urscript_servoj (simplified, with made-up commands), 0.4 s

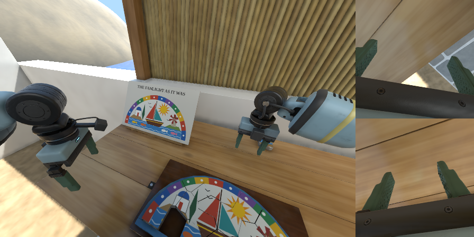R joints 124 42 -86 88 -89 95 71, 576 -250 70, 0 0 -100, -41 -91 0, 68. L joints 148 64 -104 122 104 -91 -20, 426 298 111, 0 0 -100, -97 -22 0, 110. Torso joints 327. Base. Camera 228 6 427, 83 6 -55, 7 -100 0
right: servoj([2.1695, 0.7308, -1.5047, 1.5412, -1.5448, 1.6626, 1.2331])
right: rq_move(98)
left: servoj([2.5766, 1.1237, -1.8238, 2.1380, 1.8074, -1.5936, -0.3512])
left: rq_move(0)
set_torso([0.327])
set_base([0.000, 0.000, 0.0000])

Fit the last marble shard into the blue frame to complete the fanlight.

right: servoj([2.1602, 0.7042, -1.5001, 1.1545, -1.5897, 1.6669, 0.8562])
left: servoj([2.5699, 1.1235, -1.8282, 2.1385, 1.8017, -1.5877, -0.3517])
set_torso([0.330])
